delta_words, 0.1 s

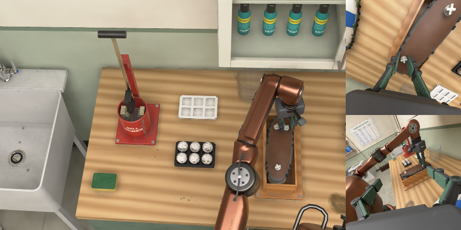R 533 1541 695, -93 30 23, 29 15 95, 138. L 290 1739 893, 6 100 -1, -99 6 -14, 27. Camera 1872, -7 87 48, 100 9 0

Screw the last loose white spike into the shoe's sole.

R right 0 L right 1 up 2 tipaway 0 open 9
